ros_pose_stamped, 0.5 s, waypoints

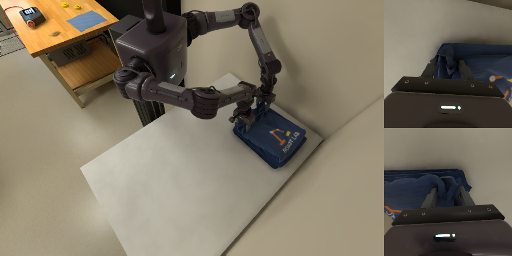R 511 85 72, 17 7 -98, -93 33 -14, 55. L 562 278 72, 16 2 -99, 93 -33 14, 55. Base. Camera 531 -556 942, -26 47 -84, 87 49 0
right_pose: {position: {x: 0.5109, y: 0.0846, z: 0.0723}, orientation: {x: -0.578, y: 0.811, z: -0.022, w: 0.088}}
right_gripper: {position: 0.0546}
left_pose: {position: {x: 0.5625, y: 0.2779, z: 0.0719}, orientation: {x: 0.811, y: 0.579, z: 0.069, w: 0.038}}
left_gripper: {position: 0.0553}
base: {forward: 0.0000, left: 0.0000, turn_left: 0.000}

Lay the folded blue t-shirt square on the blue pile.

right_pose: {position: {x: 0.5055, y: 0.0862, z: 0.0723}, orientation: {x: -0.578, y: 0.811, z: -0.023, w: 0.089}}
left_pose: {position: {x: 0.5570, y: 0.2794, z: 0.0719}, orientation: {x: 0.812, y: 0.578, z: 0.067, w: 0.036}}
base: {forward: -0.0001, left: -0.0002, turn_left: 0.000}
